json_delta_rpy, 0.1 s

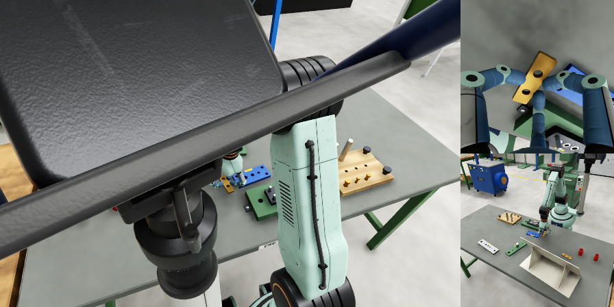R 389 15 37, 1 0 -100, 16 -99 0, 22, tips 0 -25 133, 11 10 131, -13 10 131. Base. Camera -119 210 759, 64 -25 -73, -33 -94 3

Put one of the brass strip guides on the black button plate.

{"arm": {"position": {"x": -11.9, "y": -15.8, "z": 9.2}, "rotation": {"roll": 0.0, "pitch": -0.1, "yaw": -1.0}, "grip": 0.05}}
